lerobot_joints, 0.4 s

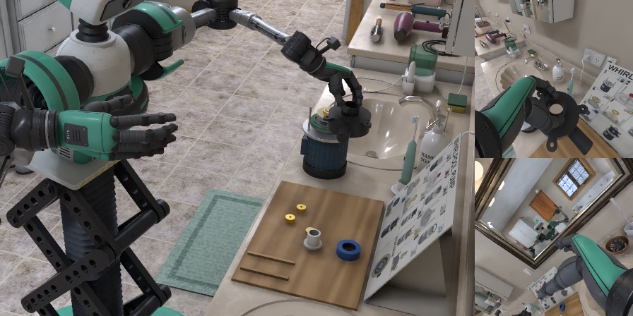R joints 20 51 40 117 -80 67 -111, 426 -334 585, 31 95 -4, 95 -31 6, 96, tips 15 -12 123, 21 106 124, 4 106 125, -13 107 122, -28 104 102. L joints 95 91 -90 120 44 -76 124, 498 454 290, 53 -12 -84, -21 -98 1, 38, tips 15 -19 124, 24 -72 125, 6 -73 125, -11 -42 56, -22 -42 51. Torso joints 284. Base. Camera 1015 -1106 1077, -41 75 -51, 87 50 4
{"right_j1.pos": 20.5, "right_j2.pos": 51.2, "right_j3.pos": 39.6, "right_j4.pos": 116.8, "right_j5.pos": -80.2, "right_j6.pos": 67.4, "right_j7.pos": -111.5, "right_grip.pos": 100, "right_thumb_x.pos": 14.9, "right_thumb_y.pos": -12.0, "right_thumb_z.pos": 123.1, "right_index_x.pos": 21.1, "right_index_y.pos": 105.6, "right_index_z.pos": 124.2, "right_middle_x.pos": 3.9, "right_middle_y.pos": 106.3, "right_middle_z.pos": 125.3, "right_ring_x.pos": -12.5, "right_ring_y.pos": 106.7, "right_ring_z.pos": 121.6, "right_little_x.pos": -28.1, "right_little_y.pos": 104.4, "right_little_z.pos": 102.2, "left_j1.pos": 95.5, "left_j2.pos": 90.8, "left_j3.pos": -90.3, "left_j4.pos": 120.2, "left_j5.pos": 44.3, "left_j6.pos": -76.4, "left_j7.pos": 124.1, "left_grip.pos": 40, "left_thumb_x.pos": 14.6, "left_thumb_y.pos": -18.7, "left_thumb_z.pos": 124.4, "left_index_x.pos": 23.6, "left_index_y.pos": -71.6, "left_index_z.pos": 125.3, "left_middle_x.pos": 5.6, "left_middle_y.pos": -72.6, "left_middle_z.pos": 125.1, "left_ring_x.pos": -10.5, "left_ring_y.pos": -42.5, "left_ring_z.pos": 56.1, "left_little_x.pos": -22.0, "left_little_y.pos": -41.6, "left_little_z.pos": 51.1, "t1.pos": 284.0, "forward.pos": 0.0, "left.pos": 0.0, "turn_left.pos": 0.0}

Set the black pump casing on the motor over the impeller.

{"right_j1.pos": 20.4, "right_j2.pos": 51.2, "right_j3.pos": 39.7, "right_j4.pos": 116.9, "right_j5.pos": -80.2, "right_j6.pos": 67.5, "right_j7.pos": -111.5, "right_grip.pos": 100, "right_thumb_x.pos": 14.9, "right_thumb_y.pos": -12.0, "right_thumb_z.pos": 123.1, "right_index_x.pos": 21.1, "right_index_y.pos": 105.6, "right_index_z.pos": 124.3, "right_middle_x.pos": 3.9, "right_middle_y.pos": 106.3, "right_middle_z.pos": 125.3, "right_ring_x.pos": -12.6, "right_ring_y.pos": 106.7, "right_ring_z.pos": 121.6, "right_little_x.pos": -28.1, "right_little_y.pos": 104.3, "right_little_z.pos": 102.2, "left_j1.pos": 102.2, "left_j2.pos": 107.6, "left_j3.pos": -91.6, "left_j4.pos": 121.8, "left_j5.pos": 50.8, "left_j6.pos": -70.1, "left_j7.pos": 108.6, "left_grip.pos": 24, "left_thumb_x.pos": 18.2, "left_thumb_y.pos": -53.0, "left_thumb_z.pos": 114.2, "left_index_x.pos": 21.8, "left_index_y.pos": -55.5, "left_index_z.pos": 120.8, "left_middle_x.pos": 5.2, "left_middle_y.pos": -55.3, "left_middle_z.pos": 119.4, "left_ring_x.pos": -10.7, "left_ring_y.pos": -42.7, "left_ring_z.pos": 55.8, "left_little_x.pos": -21.3, "left_little_y.pos": -40.7, "left_little_z.pos": 51.7, "t1.pos": 284.0, "forward.pos": -0.1, "left.pos": 0.0, "turn_left.pos": 0.0}
